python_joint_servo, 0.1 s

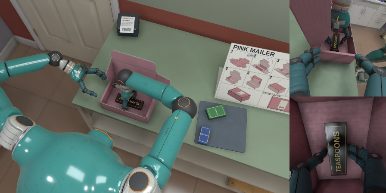R joints 98 29 -84 90 85 -78 78, 446 23 20, -1 0 -100, 100 6 -1, 54, tips 0 -36 145, 12 34 146, -12 36 147. L joints 50 81 -48 109 138 -47 19, 427 170 106, 3 -85 -52, -99 -10 10, 88, tips 0 53 145, 12 -52 146, -12 -52 146. Torso joints 449. Base. Camera -34 -305 1232, 39 20 -90, 41 -91 -2
right.servo_j([1.706, 0.510, -1.471, 1.571, 1.483, -1.359, 1.368])
right.gripper.move(0.054)
right.move_thumb(0.000, -0.036, 0.145)
right.move_index(0.012, 0.034, 0.146)
right.move_middle(-0.012, 0.036, 0.147)
left.servo_j([0.881, 1.410, -0.841, 1.899, 2.408, -0.825, 0.323])
left.gripper.move(0.088)
left.move_thumb(0.000, 0.053, 0.145)
left.move_index(0.012, -0.052, 0.146)
left.move_middle(-0.012, -0.052, 0.146)
torso.move(0.449)
base.move(0.000, 0.000, 0.000)

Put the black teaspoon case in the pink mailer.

right.servo_j([1.714, 0.516, -1.463, 1.578, 1.492, -1.369, 1.370])
right.gripper.move(0.055)
right.move_index(0.012, 0.035, 0.147)
right.move_middle(-0.012, 0.038, 0.147)
